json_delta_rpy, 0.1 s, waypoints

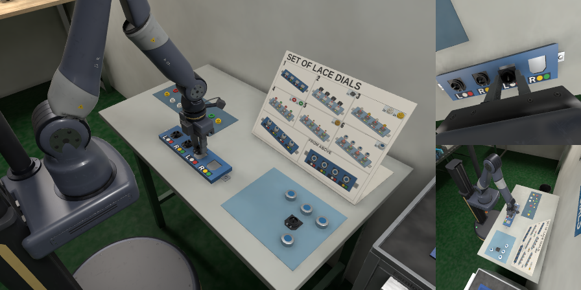R 399 -53 50, 1 1 -100, 3 -100 -1, 31. Base. Camera -6 -703 710, 45 61 -65, 77 -63 -6

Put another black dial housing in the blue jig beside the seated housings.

{"arm": {"position": {"x": -0.5, "y": 0.4, "z": -14.8}, "grip": 0.25}, "base": {"forward": -0.2, "left": -0.3, "turn_left": 0.0}}
